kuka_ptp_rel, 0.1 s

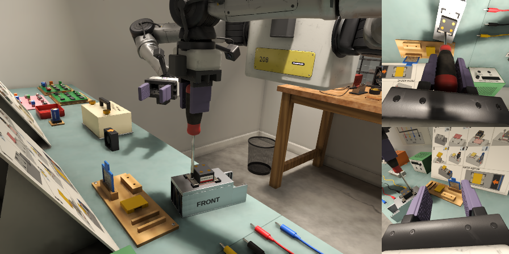R joints 86 56 -122 135 -42 -53 116, 462 -138 200, 82 57 -5, 57 -82 0, 52. L joints 100 31 -98 103 98 -86 -117, 507 107 234, -1 0 -100, 14 99 0, 29. Torso joints 368. Camera 826 508 368, -58 -74 -34, -80 60 3

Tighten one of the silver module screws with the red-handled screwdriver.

L: PTP_REL {A1 -0.29, A2 -0.03, A3 0.57, A4 -0.15, A5 0.03, A6 -0.58, A7 -5.92}
L: GRIP(0.1)
